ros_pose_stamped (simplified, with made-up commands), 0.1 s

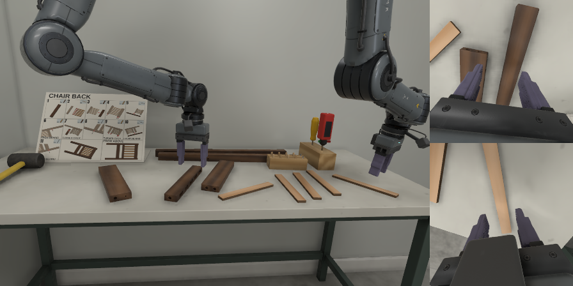R 388 -459 71, 8 11 -99, 79 -61 0, 50. L 206 131 90, 0 0 -100, -1 100 0, 64. Base. Camera -519 -120 349, 94 23 -25, 25 -97 4
right_pose: {position: {x: 0.3883, y: -0.4586, z: 0.0712}, orientation: {x: -0.895, y: -0.439, z: -0.063, w: 0.032}}
right_gripper: {position: 0.0496}
left_pose: {position: {x: 0.2059, y: 0.1306, z: 0.0898}, orientation: {x: -0.006, y: 1.000, z: -0.002, w: 0.001}}
left_gripper: {position: 0.0637}
base: {forward: 0.0000, left: 0.0000, turn_left: 0.000}

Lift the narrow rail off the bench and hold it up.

right_pose: {position: {x: 0.3882, y: -0.4586, z: 0.0712}, orientation: {x: -0.896, y: -0.439, z: -0.062, w: 0.032}}
left_pose: {position: {x: 0.1673, y: 0.1517, z: 0.0808}, orientation: {x: -0.007, y: 1.000, z: -0.001, w: 0.000}}
base: {forward: -0.0001, left: -0.0001, turn_left: 0.000}
